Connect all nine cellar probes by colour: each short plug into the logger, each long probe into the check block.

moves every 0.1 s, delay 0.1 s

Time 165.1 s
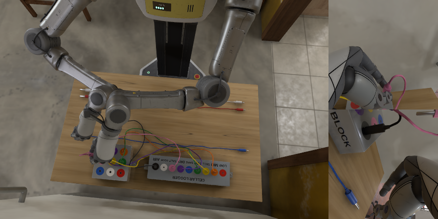C572 R408741305432574505492500400009t516533634i517568635m507547580r489543571e380694389 L434712277444583496493500600002t517462634i517436635m507452568r489453560e544690332

L502529499t500487495
L502523500t500489496i502511496
L502518501t499494498i501507498
L501509501500500501500t499495499i501505499m499500501r500501501
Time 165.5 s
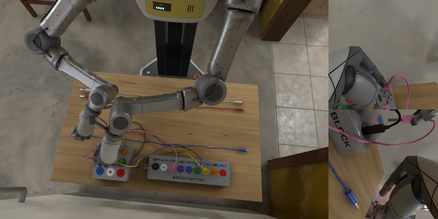C572 R408741305432574505492500400009t516533634i517568635m507547580r489543571e380694389 L434725275444582496493500600002t517462633i517436635m507452568r489453560e544695336

Lt499494499
Lt499494498m500500502r500501502
Lt499494498i501506498
Lt499495498
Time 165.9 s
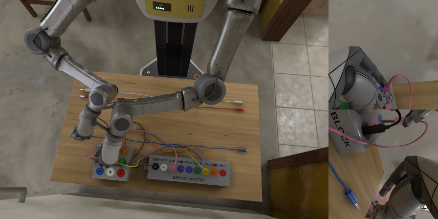C572 R408741305432574505492500400009t516533634i517568635m507547580r489543571e380694389 L434728275443582496493500600003t517462634i517435636m507452569r489454561e544696337

Lt499495499
R502499501 L502499501t499494498
R503498501 L502498501t499494498
L502498501t499494498
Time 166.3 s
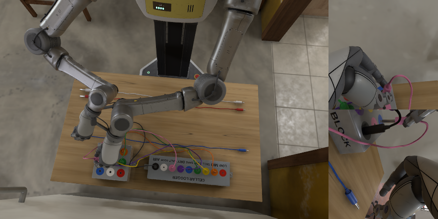C572 R408741305433574505492500400009t516533634i517568635m507547580r489543571e380694389 L434728275443582496493500600003t516463634i517436635m507452570r489454562e544696337

Lt499494498
Lt499494498
Lt499494498
L501502501t500490497i501510497
L501506502t500487496i502513496
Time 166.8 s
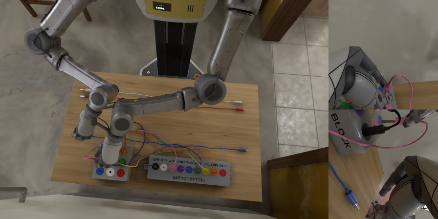C572 R408741305432574505492500400009t516533634i517568635m507547580r489543571e381694389 L434728275443582496493500600003t516462633i517435635m507452570r489454562e544696337

L501509502t500487496m500500499r500500499e498500501
L501508502t500487496
L502507501t501488496i502514495m500500498r500499498
L501505501t501488496
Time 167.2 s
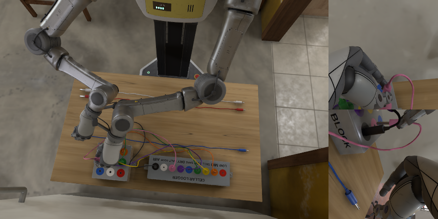C572 R408741305432574505492500400009t516533634i517568635m507547580r489543571e381694389 L434731275443582496493500600002t517462633i518436636m507452569r489454561e544697337

L501504501t501488496
L501503501t501487496
L502503501t501486496i502515495
Lt502483494i503518493
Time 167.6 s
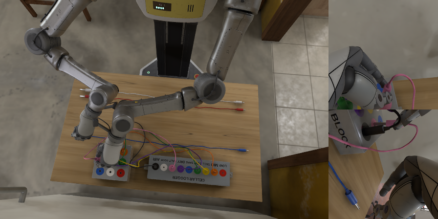C572 R408741306432574505492500400009t516533634i517568635m507547580r489543571e381694389 L434733276443582496493500600002t517462633i518436635m507452568r489453560e543698338

Lt502480493i503521492
Lt502477491i503524490
Lt503474490i504527488
L502501500t503471488i501529486
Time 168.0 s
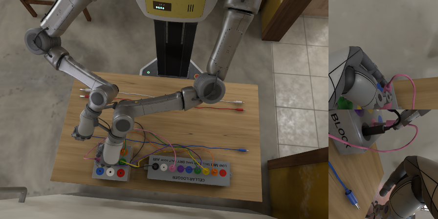C572 R408741306432574505492500400009t516533634i517568635m507547580r489543571e381694389 L434733276443582496493500600001t517461633i522437636m507452568r489453560e543698338

L501497501t503475489i495524488
R501499501 L502498501t503471488i502528487
Lt503470487i504529486
Lt504470487
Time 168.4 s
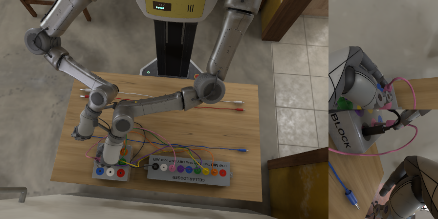C572 R408741305432574505492500400009t516533634i517568635m507547580r489543571e381694389 L434733276443582496493500600001t517462634i518437635m507452568r489453560e543698338

Lt503470487
Lt504470487i505530486
Lt504470487
R500498500 Lt503470487
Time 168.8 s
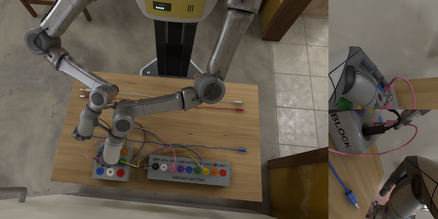C572 R408741305432574505492500400009t516533634i517568635m507547580r489543571e381694389 L434733276443582496493500600001t517462634i518437635m507452568r489453560e544698338

R496496495500498497500 Lt504469487
R491494489499496493500 Lt504469486
R487493484498494490500e484480507 Lt504469486
R485492479498493488500 Lt504469486i506530485
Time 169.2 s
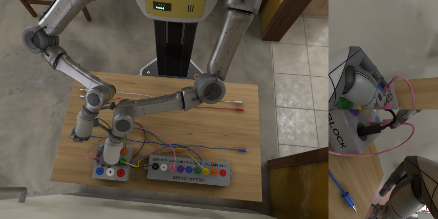C572 R406740303436577503495500400009t516533634i517568635m507547580r489543571e379692390 L434733275443582496493500600001t517461634i517437635m507452568r489453560e544698338

R485491475498492486500 Lt504469486
R486492473498491485500 Lt504469486
R489493471497491485500 Lt504469486
R491494471497492485500 Lt504469486
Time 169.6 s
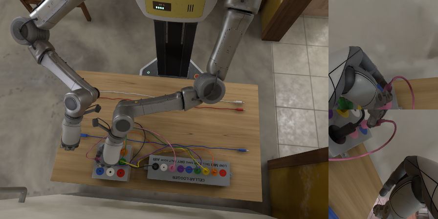C572 R400738293451587495506498400009t516533634i517568635m507547580r489543571e373683392 L434733276443582496493500600000t517461634i517437635m507452568r489453560e544698338

R494496473498493486500 Lt504469486
R496497475498493488500 Lt504469486
R499498480498496493500 Lt504469486
R500498485 Lt504469486
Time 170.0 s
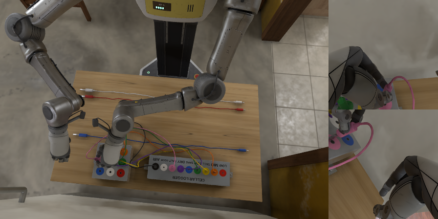C572 R397737281470595489515493401009t516533634i517568635m507547580r489543571e371679391 L434733275443582496493500600000t517461634i517437635m507452568r489453560e544698338

R501498491499500499500 Lt504469486
Lt504469486
Lt504469486
Lt504469486
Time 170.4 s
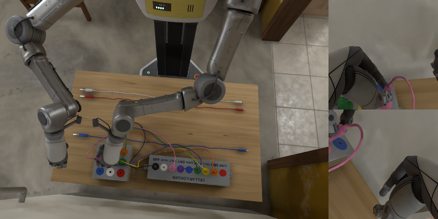C572 R397737276473595487516491402009t516533634i517568635m507547580r489543571e372679388 L434733275443582496493500600000t517461634i517437635m507452568r489453560e544698338

Lt504469486
R502499501 L501498501t504469486
L502497501500500501500t504469486
L502497501499500508500t503472489i505527488m500499500
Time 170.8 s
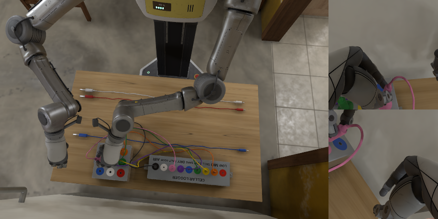C572 R397737276473595487516491402009t516533634i517568635m507547580r489543571e372679388 L434732275443582496493500600001t517461634i517437635m507452568r489453560e544698338

L503498501498500514500t502480493i504520492
L503499501499500511500t502484495i503516494
Lt502480493i502520492
L501499501t502482494i501518493
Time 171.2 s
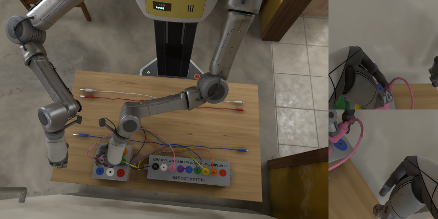C572 R398737276473595487516491402009t516533634i517568635m507547580r489543571e372679388 L435732275433574495493500600002t516462634i519437636m507451567r489453560e548702340

Lt501484495i502515495
Lt502484495
Lt502484495
Lt502484495
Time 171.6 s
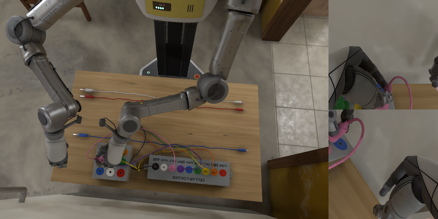C572 R397737276473595487516491402009t516533634i517568635m507547580r489543571e372679388 L434732275433574495493500600002t516462634i517437636m507451567r489453560e548702340

Lt502484495
L501500501t502484495
L501501501t502484495
L502502501t502484495
L501502501t502484495
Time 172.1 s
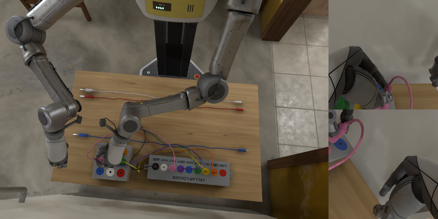C572 R397737276473595487516491402009t516533634i517568635m507547580r489543571e372679388 L435732275433574495493500600002t516462635i517437636m507451567r489453560e548702340

L501503501t502484495i503516494
L501503501t502484495
L501502501500500501500t502483494i503518494
Lt502479492i503521492
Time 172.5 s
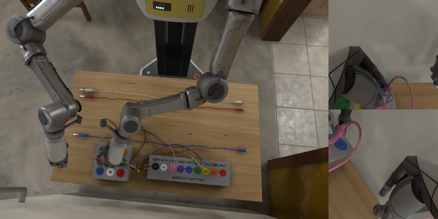C572 R397737276473595487516491402009t516533634i517568635m507547580r489543571e372679388 L435734275433574495493500600002t516462635i517437636m507451567r489453559e548703341

Lt503476491i504523490
L500499501t503473489i505526488
Lt504469487i506530486
L501503501t504468486i506531485
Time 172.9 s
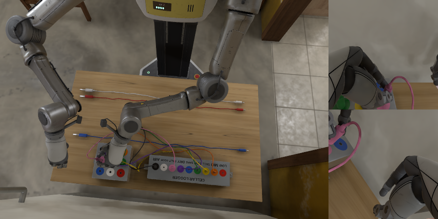C572 R397737276473595487516491402009t516533634i517568635m507547580r489543571e372679388 L435734275432573495493500600001t517462635i518437636m507451567r489453559e548703341

L502507501t504468486i506531485e499500500
L502510502t504468486
L502510502t504468486
L501509501t504468486
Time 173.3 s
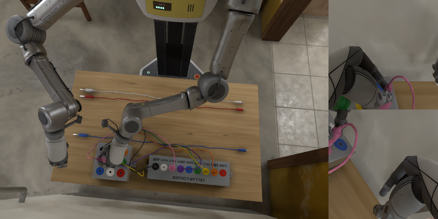C572 R398737276473595487516491402009t516533634i517568635m507547580r489543571e372679388 L435736276432573495493500600001t517461635i517438636m507451567r489453559e548704341

Lt504468486
Lt504468486
L501503501t504468486
Lt504468486
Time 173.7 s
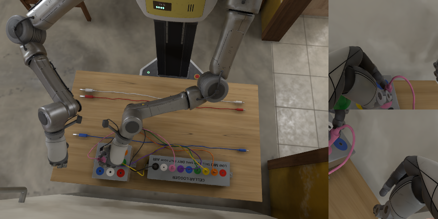C572 R398737276473595487516491402009t516533634i517568635m507547580r489543571e372679388 L435737276432573495493500600001t517461635i517438636m507451567r489453559e548704342

L501503501500500500500t504468486
L500500501t502477490i504523490m500500502r500501503
L500498500500500499500t500493497i501507497m499502507r500501507
L498497500501500493500t499504499i497496499m499504510r500503510
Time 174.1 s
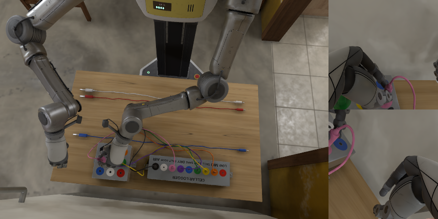C572 R397737276473595487516491402009t516533634i517568635m507547580r489543571e372679388 L436737276433574495493500600001t517461634i522437636m507451569r489454560e548704342

L497496500501500486500t499506500i494495499m500502509r500501508
L496496501501500482500t499506501i498495500m500499506r500501508e477473486
L495496502502501481500i499497500m500499502r500501507e474467484
L495496502502501480500t500501500m500499501e472463485
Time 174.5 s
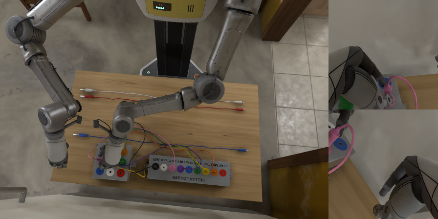C572 R397737276473595487516491402009t516533634i517568635m507547580r489543571e372679388 L435737275449586496492500600009t516467634i516431635m507453579r490456571e543698338

L496497501502500482500i500501500r499500503e470464489
L499497501501500488500r499500500e479476494
L501497501500500495500t500499500r500500497
hold
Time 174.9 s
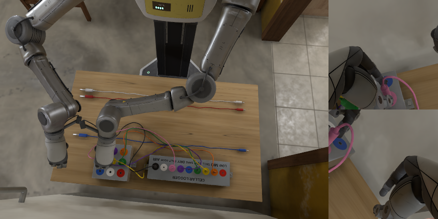C572 R397737276473595487516491402009t516533634i517568635m507547580r489543571e372679388 L434737276467595498493500600009t516467634i516432635m507453580r489457574e534685334

L502498501
hold
hold
L502498501t500499500i500502500e499494497
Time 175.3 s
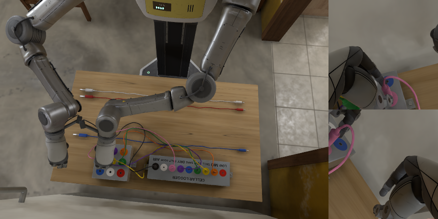C572 R398737276473595487516491402009t516533634i517568635m507547580r489543571e372679388 L434736276468595498493500600008t516467634i516432635m507453580r489457572e533685334

Lt501495500i501505500e500494496
hold
Lt501495500i501505500
Lt501494498i501507498
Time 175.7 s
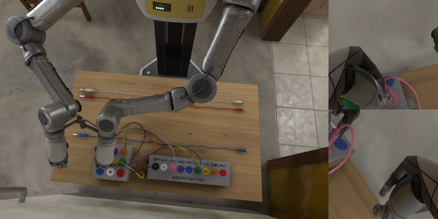C572 R397737276473595487516491402009t516533634i517568635m507547580r489543571e372679388 L434736275468595498493500600004t516464635i517435636m507453580r489457572e534684332

Lt502478492i503522491m500500497r500500497
Lt504465483i506534482
Lt505461479i508537478m500500496r500500497
L501499502t505461479i508538478m500500497r500500497
L502503502t505461480m500500497r500500497
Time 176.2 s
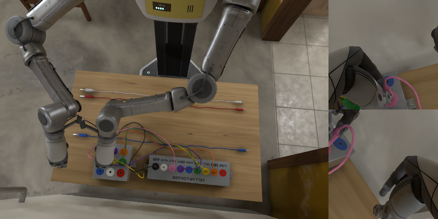C572 R397737276473595487516491402009t516533634i517568635m507547580r489543571e372679388 L434736275468595498493500600000t517461634i517437635m507453577r489457569e534684332

L502508502t505462480m500500497r500500497e498498501
L503513502t505462480m500500497r500499497e498497500
L503516502t505462480m500500497r500499497e497498501
L503519502t505462480m500500497r500499497e496501502
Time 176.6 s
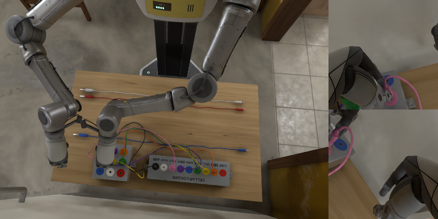C572 R398737276473595487516491402009t516533634i517568635m507547580r489543571e372679388 L435738276467594497493501600000t517461633i517437635m507452573r489457565e534683332

L502516502t505461480i508539478m500500497e496500502
L502514502t505462480m500500497r500499498
Lt505462480m500499498r500499499
Lt505462480r500498499
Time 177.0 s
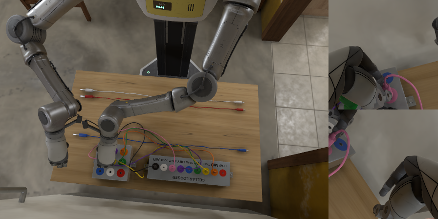C572 R398737276473595487516491402009t516533634i517568635m507547580r489543571e372679388 L435740276467594496493502600000t517460633i517437635m507452569r489455561e534681331

Lt505462480
L502512501t505462480
L501506501t505462480e497496499
L501500500t505462480e497488495
L500497500t505462480e496485494
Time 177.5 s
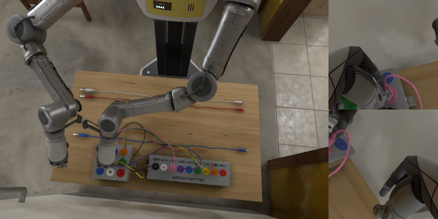C572 R398737276473595487516491402009t516533634i517568635m507547580r489543571e373680388 L435740276467594497493501600000t517460633i517437635m507451568r489453560e534680331

L501495500t505461480e497489496
Lt505461480e498494498
L501496501t505461480
Lt505461479
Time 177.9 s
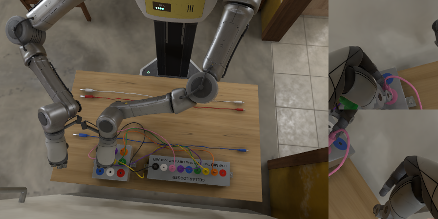C572 R397737276473595487516491402009t516533634i517568635m507547580r489543571e372679388 L435739275468595498493500600000t517461634i517437635m507451568r489453560e534676328

Lt505461479
Rt500499500i500501500 Lt505462481
L501498501t503471487i506530485m500500502r500501502
L501500501t501490497i502511496m500504505r500503507
Lt499504500i499496500m499501510r500502507
L501499501t499506500i499494500r500501507
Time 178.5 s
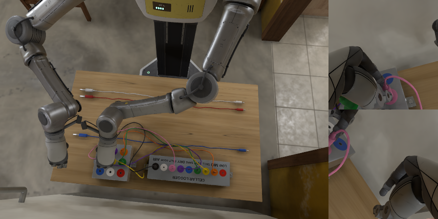C572 R397737276473595487516491402010t515532634i517569635m507547580r489543571e372679388 L435740275468595497493500600000t517462634i517437635m507453570r489455563e534676328

R501499503500500501500 L502490501t499506500i499495500m500499506r500501508
R502498504500500502500 L504479501r500501507
R504498506500501503500 L508471502t500501500m500500502r500500504
R504498507500502503500 L513468503i500501500r500500499e514483488
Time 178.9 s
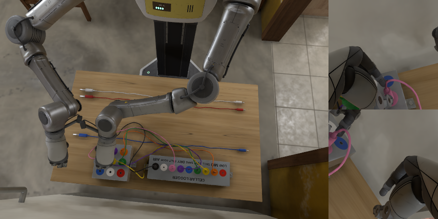C572 R397737277472595487516491402010t515532634i517569635m507547580r489543571e372679389 L435735275468595497493500600010t516468634i516431635m507453579r489457573e535675327

R504498508500502503500 L524467503500500498500i500501500
R504497508501502503500 L533468504500501495500r500500498
R505498509501501503500 L541473504501502492500
R505498509500501503500 L546479505501502489500e530479487
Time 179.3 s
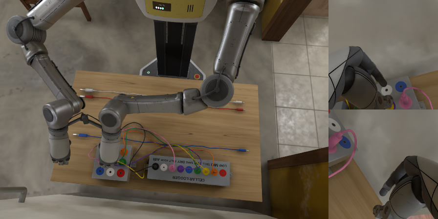C572 R399737280468594488514493401010t515532634i517569635m507547580r489543571e372680390 L444722276470595497493501600009t516468634i516431635m507453580r489457572e545668321

R505498510500502504500e500500499 L550485505500501488500e531480489
R504498510501503504500 L551489506500501487500e531484492
R505498511501503504500 L551492506501502487500e531486494
R506499512501503505500 L551494505501502487500e530485495
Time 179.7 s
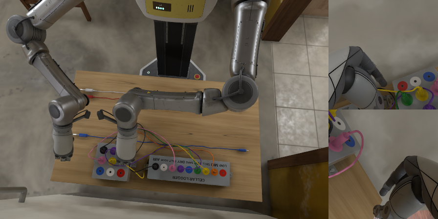C572 R400736283463592490512494401010t515532634i517569635m507547580r489543571e372680390 L464715278485599497495503600009t516468634i516431635m507453580r489457571e560660316

R506499513501502505500 L552497505501502487500e528485496
R506499513501502505500 L552499505501501487500
R506500513501503505500 L552501506501501487500
R506501513501503505500 L552502506500502487500
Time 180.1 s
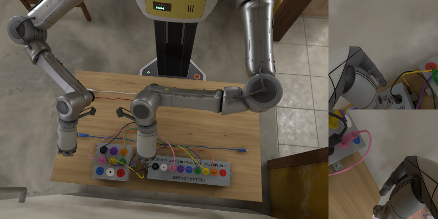C572 R402736288456590492508496400010t515532634i517569635m507547580r489543571e372681391 L486714279503600497498503600009t516468634i516431635m507453580r489457571e573654314

R506501513501503506500 L552503505500502487500e529490502
R505501513501503506500 L552505506501501487500e528489503
R505502512500503505500 L552506506501501487500e527491504
R506503512500503505500 L551507506501502487500e527493505
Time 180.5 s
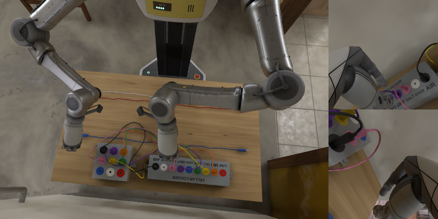C572 R404737293449586495504497400010t515532634i517569635m507547580r489543571e374684391 L508715281520598496501504600009t516468634i516431635m507453580r489457571e586650315

R506503512501503505500 L551508505500502487500e526495506
R506503512501503505500 L551509505500501487500e523495506
R505504512501503505500 L551512506500501487500e523497507
R505505511501503505500 L550513506500501487500e524498508
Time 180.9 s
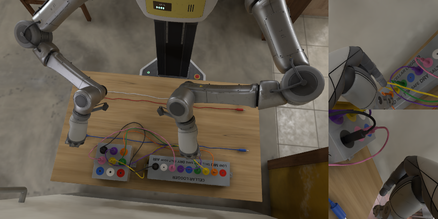C572 R406738298443582498500498400010t515532634i517569635m507547580r489543571e375687390 L530718283538593495504503600009t516468634i516431635m507453580r489457571e598648318

R505505509501502505500 L549514506500501488500e524499509
R504506509501502505500 L549516505500501488500e521502509
R504507508501502504500 L548518505500502488500e519503509
R504508506500502504500 L547519505500502488500
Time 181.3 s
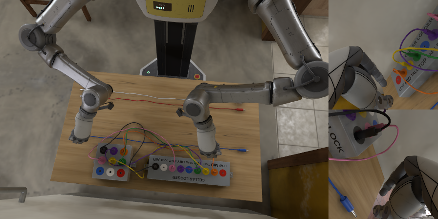C572 R407741302438578501497499400010t515532634i517569635m507547580r489543571e378690390 L551724284553584494507503600009t516468634i516431635m507453580r489457571e609647321

R503508506500502504500 L546521505500501488500
R502507505500502504500 L545523505500501488500
R502507504501502503500 L541525506500501488500e509509506
R501507503 L537525505500501490500
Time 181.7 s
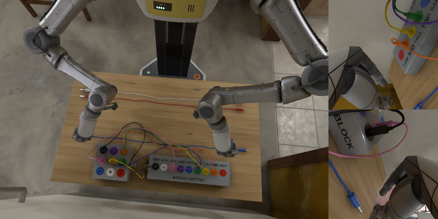C572 R408744305433575503494499400010t515532634i517569635m507547580r489543571e380693389 L571733286567574493510501600009t516468634i516431635m507453580r489457571e616650326

R500507502500501501500 L530525504500501493500
R500506502 L524523503500501496500
R501505502 L516521503
R501504502 L510518502500500499500
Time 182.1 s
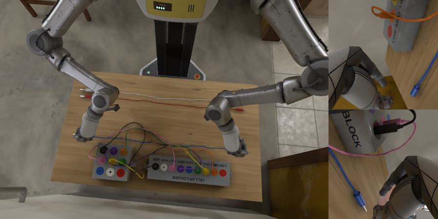C572 R408747305432573505493500400010t515532634i517569635m507547580r489543571e382695389 L585743287575566492511500599009t516468634i516431635m507453580r489457571e620655328

L505511502
Le497500498
R500499500 L499500501
hold
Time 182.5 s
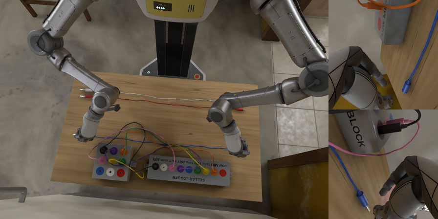C572 R408748305432573505493500400010t515532634i517569635m507547580r489543571e382696389 L588749287575565492511500599009t516468634i516431635m507453580r489457571e620658329

hold
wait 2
L499499500
hold
hold
